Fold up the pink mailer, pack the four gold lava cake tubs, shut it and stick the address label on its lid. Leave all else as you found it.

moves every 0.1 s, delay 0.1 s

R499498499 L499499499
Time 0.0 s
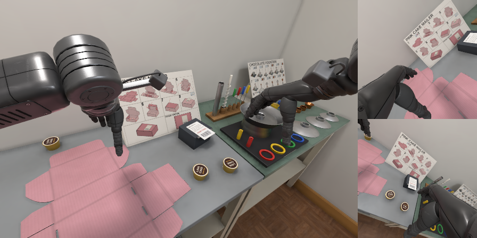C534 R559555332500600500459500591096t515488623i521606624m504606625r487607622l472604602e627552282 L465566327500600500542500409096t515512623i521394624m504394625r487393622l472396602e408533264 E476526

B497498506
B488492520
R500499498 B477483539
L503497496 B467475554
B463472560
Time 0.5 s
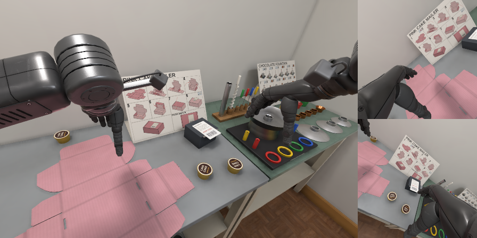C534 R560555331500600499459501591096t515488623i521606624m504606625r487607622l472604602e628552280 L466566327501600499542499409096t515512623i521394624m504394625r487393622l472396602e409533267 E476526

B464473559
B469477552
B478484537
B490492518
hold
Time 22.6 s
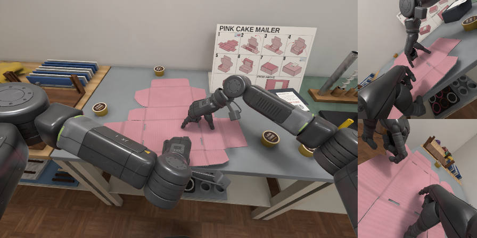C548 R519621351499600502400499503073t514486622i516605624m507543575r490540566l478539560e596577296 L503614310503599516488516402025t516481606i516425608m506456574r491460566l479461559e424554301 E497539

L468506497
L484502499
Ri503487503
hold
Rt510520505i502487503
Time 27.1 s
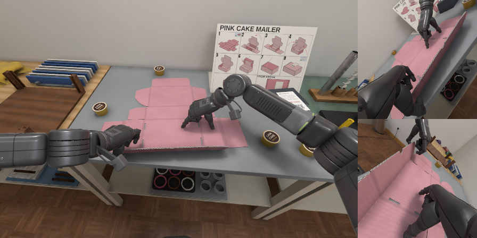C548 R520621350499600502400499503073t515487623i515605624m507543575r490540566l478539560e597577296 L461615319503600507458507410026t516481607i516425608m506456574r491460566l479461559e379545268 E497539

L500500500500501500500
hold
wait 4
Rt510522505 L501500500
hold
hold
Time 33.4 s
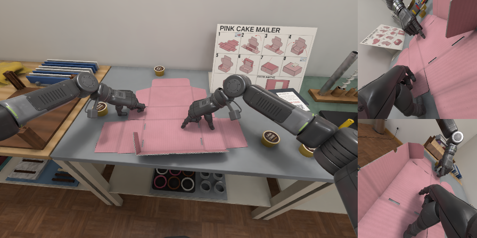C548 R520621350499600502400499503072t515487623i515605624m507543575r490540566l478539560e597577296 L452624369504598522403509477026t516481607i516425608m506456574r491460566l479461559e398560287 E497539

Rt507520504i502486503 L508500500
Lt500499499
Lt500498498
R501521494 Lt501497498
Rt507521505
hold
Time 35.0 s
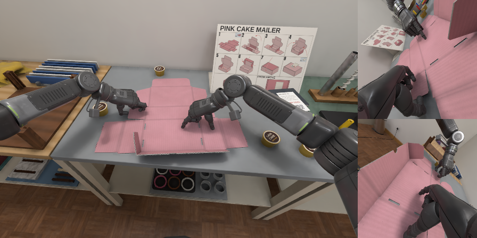C548 R520621350499600502400499503073t515486622i515604624m507543575r490540566l478539560e597577296 L453622370505597523403510477026t517481606i516425608m506456574r491460566l479461559e399560287 E497539

Rt507522505 L514482499501500496500
L517481500501500495500
L520482500500500495500e502493502
L520485500500500495500
Rt508521505 L510497499500500498500
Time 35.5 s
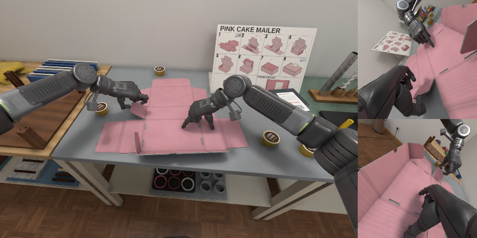C548 R520621351499600502400499503072t515487623i515604624m507543575r490540566l478539560e597577296 L458612370512596525404517477024t517479605i516425608m506456574r491460566l479461559e398558287 E497539

L497510499499500501500t501500500
L487512499499500503500
L486507499498501502500t501502501
Ri504487503 L488504501495503500500t501502501
L491506503490506499500t499503502
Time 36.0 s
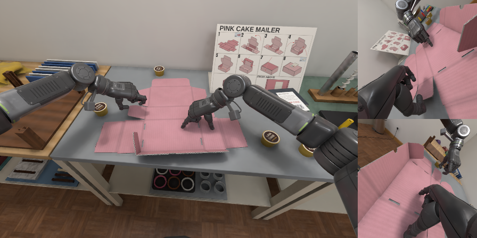C548 R520621350499600502400499503072t515487623i515605624m507543575r490540566l478539560e597577296 L454613370510597523404516478023t517479605i516425608m506456574r491460566l479461559e397558286 E497539

L494510504486508498500
L496510504486508498500
L497507502490505498500
Rt507520505
hold
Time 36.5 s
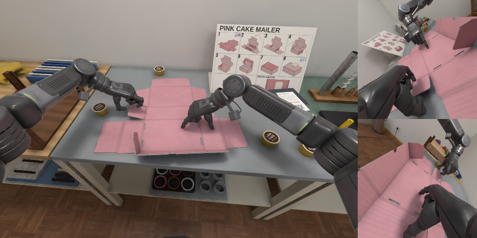C548 R519621350499600502400499503072t516487623i516605624m507543575r490540566l478539560e596577296 L452617370516599502402516486026t516482607i516425608m506456574r491460566l479461559e410562294 E497539

Ri503486504
hold
Rt507519505
hold
Ri502487503
hold
Rt506518504
L501502500
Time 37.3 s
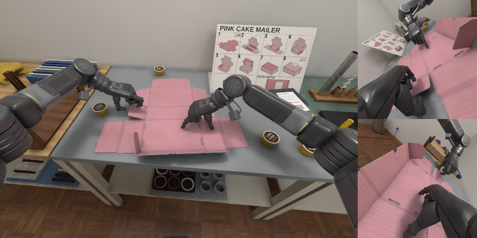C548 R520621350499600502400499503072t515487623i515605624m507543575r490540566l478539560e597577296 L452617370515599502402516486026t516482607i516425608m506456574r491460566l479461559e411562294 E497539

L503509500
L507515501
L514513501
L521504502
Rt507520505 L525491501e506492504
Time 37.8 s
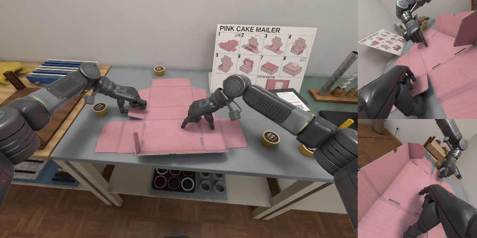C548 R519621350499600502400499503073t515486622i515604624m507543575r490540566l478539560e597577296 L455622370516599502402516486026t516482607i516425608m506456574r491460566l479461559e413564295 E497539

L527481501e505486504
L528477500500500501500
Rt507520505 L529483499
L531488499500500501500
L531495499500500501500t500499499
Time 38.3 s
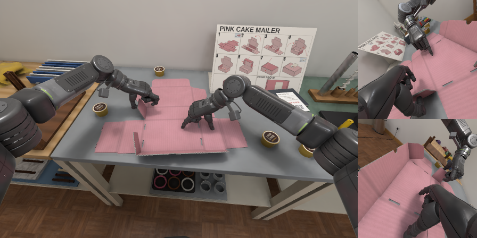C548 R519622350499600502400499503072t515487623i515604624m507543575r490540566l478539560e596577296 L469614371515599502402515486026t516482607i516425608m506456574r491460566l479461559e416560297 E497539

Rt507520505 L529503500
L528510501
L525517502
L521517501
L512512500e510504503
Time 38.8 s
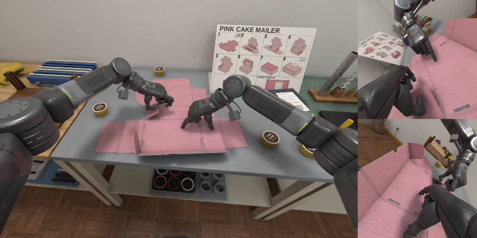C548 R519622350499600502400499503072t515487623i515605624m507543575r490540566l478539560e596577296 L483618371514599502402514486026t516481606i516425608m506456574r491460566l479461559e424561300 E497539

hold
Rt507519504
hold
Lt501500500
hold
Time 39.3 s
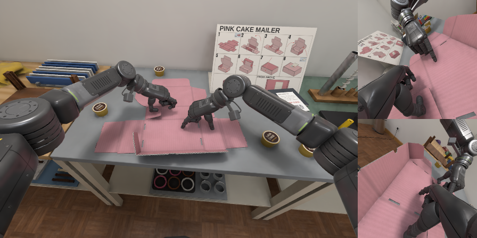C548 R519621350499600502400499503072t515487623i515605624m507543575r490540566l478539560e596577296 L485620371514599502402514486025t516481606i516425608m506456574r491460566l479461559e426562300 E497539

hold
Ri503487504 L499500500t500501501
Rt507520505
hold
hold
L487490500
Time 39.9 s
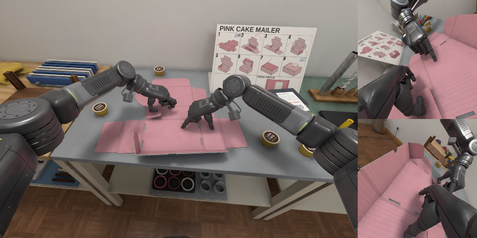C548 R519621350499600502400499503072t515487623i515604624m507543575r490540566l478539560e596577296 L484620371514599502402514486026t517482607i516425608m506456574r491460566l479461559e426562300 E497539

L474480499
L464476498
Ri503488503 L464481494
L464483488e466487488
L466483482500500501500
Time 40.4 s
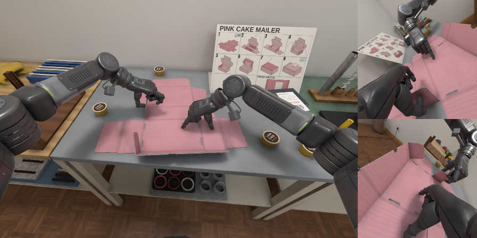C548 R519621350499600502400499503071t515487623i515604624m507543575r490540566l478539560e596577296 L471611370514599503402514486026t517482607i516425608m506456574r491460566l479461559e416558297 E497539

L465487476502499501500
L464493473503498502500
Rt506519504i503487503 L461502472505497502500
L459509472506497503500e456497464
L457514472506496503500e459499461
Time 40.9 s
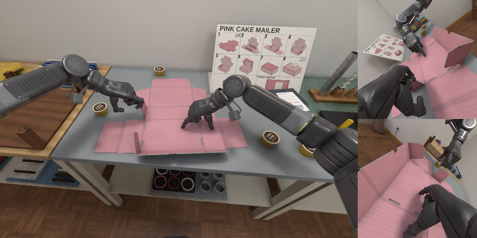C548 R520621350499600502400499503072t515487623i515605624m507543575r490540566l478539560e596577296 L453608357511599509402512483026t517482607i516425608m506456574r491460566l479461559e394553285 E497539

L457514473506496503500e464500461
L458516475506496503500e469503461
L463517477506497503500e475504465
L473519483505498502500
L483522488503498501500
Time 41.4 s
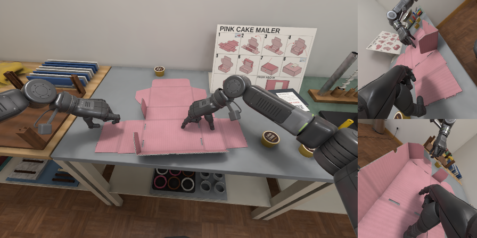C548 R520621351499600502400499503072t515487623i515604624m507543575r490540566l478539560e597577296 L432616345504598520403509478026t517482607i516425608m506456574r491460566l479461559e377554266 E497539

Rt507520505 L493522495
L501520499
Rt507521505 L506513501
L509505501
L509500501
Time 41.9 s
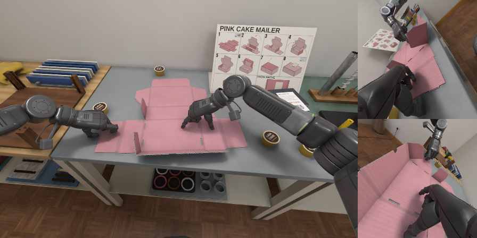C548 R520621350499600502400499503072t515487623i515604624m507543575r490540566l478539560e597577296 L430625342504597522403509477026t517482607i516425608m506456574r491460566l479461559e375558262 E497539

L509499501
L507500501t500499499
Lt500498499
hold
Lt500496498
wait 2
Lt500495498
L505499501
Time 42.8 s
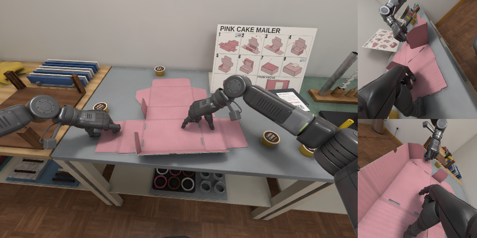C548 R520621351499600502400499504072t515487623i515604624m507543575r490540566l478539560e597577296 L432625343503597522403508477028t516483607i516425608m506456574r491460566l479461559e376558263 E497539

Rt508520505i504487504 L505498501
L505497501t501495497
L505494501
L506490501t501494497
R502520494 L508485501500500499500t501495497
L510481501500500498500e499492499
L512477500501500496500t501495496e499491500
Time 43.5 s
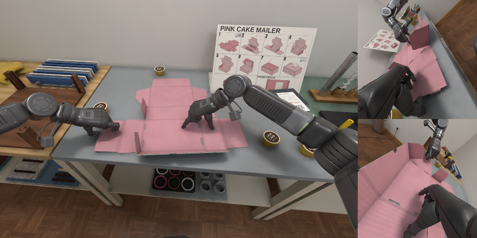C548 R520621351499600502400499504071t515487623i515604624m507543575r490540566l478539560e597577296 L432621343503597522403509477027t517482607i516425608m506456574r491460566l479461559e376557262 E497539

Rt507519504 L513475500501501495500
L508488500500500497500t500495497
L499507500499500501500
L493520500499500503500t500499499
L493523500499500503500
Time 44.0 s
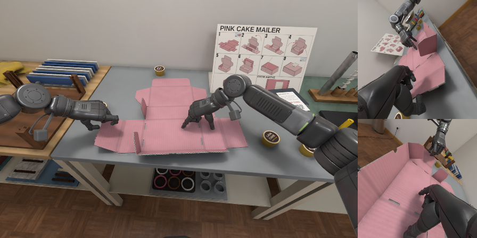C548 R520621350499600502400499504072t515487623i515604624m507543575r490540566l478539560e597577296 L434614343507597523403513477022t517478604i516425608m506456574r491460566l479461559e375554261 E497539

L494521500499500502500t500501500
L495519500499500502500
Rt507520505i503487503 L497514500t500502501
L498507500t500503502
Lt499503502
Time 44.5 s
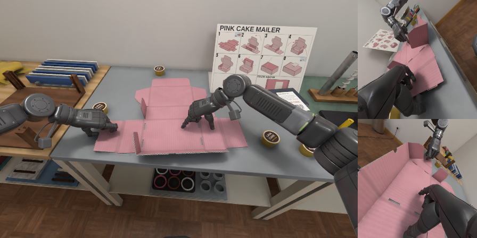C548 R520621350499600502400499503072t515487623i516604624m507543575r490540566l478539560e597577296 L430624342504598522403509477023t517479605i516425608m506456574r491460566l479461559e375557261 E497539

hold
hold
hold
L504500501i500501500
L508500501
Rt507519504 L511500501
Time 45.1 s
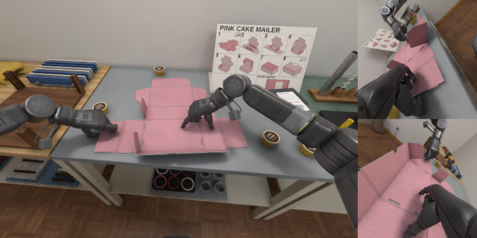C548 R520621350499600502400499504071t515487623i515604624m507543575r490540566l478539560e597577296 L430624342503597522403509477026t516482607i516425608m506456574r491460566l479461559e375557261 E497539

L510499501
hold
Rt507519504 L505498500t501498499
L505498500
L505497500t501497498
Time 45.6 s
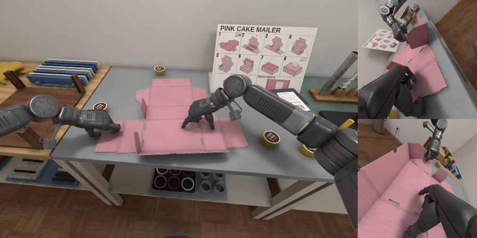C548 R520621350499600502400499503072t515487623i515604624m507543575r490540566l478539560e597577296 L433624342503597522403508477028t516484608i516425608m506456574r491460566l479461559e376557262 E497539

L505494500
Rt507520505 L505490500500500499500t501496498e500493501
L507485500500500498500t502496498
L508480500501500498500t502496498
L510476500501500496500
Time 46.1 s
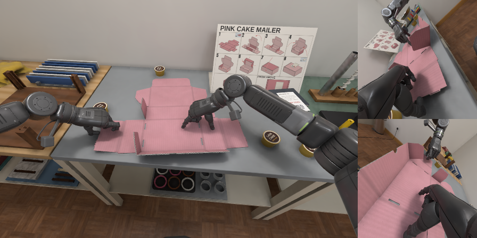C548 R520621350499600502400499503072t515487623i515604624m507543575r490540566l478539560e597577296 L433621343504597522403509477027t516483607i516425608m506456574r491460566l479461559e376555262 E497539

L511473500501500494500t501496498
L513470500501500492500
L515468500502500490500t501498499
Rt506519504 L517468501503500487500
L517471501503500486500t501500500
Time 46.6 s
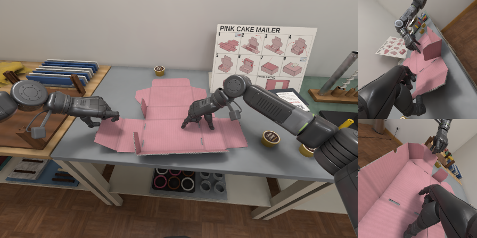C548 R520621350499600502400499503071t515487623i515604624m507543575r490540566l478539560e597577296 L438607343514596525405520478023t516479605i516425608m506456574r491460566l479461559e374554260 E497539

L511482500502500491500
Ri502487503 L506492500500500496500t501501500
hold
Lt501501501
Lt501501501
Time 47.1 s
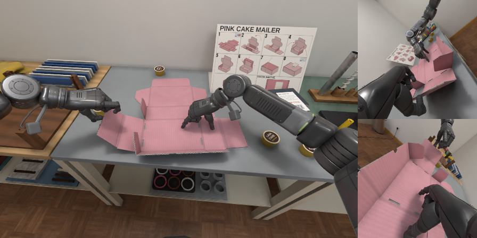C548 R520621350499600502400499503072t515487623i515604624m507543575r490540566l478539560e597577296 L442599343527592528408533478024t517480605i516425608m506456574r491460566l479461559e374555259 E497539

Rt507519505 Lt501501501
L503501500498503498500t500501500e502498504
Rt507520505 L507500499494507495500t500501500
L510500499492510493500
Rt507519505 L513499499491512492500
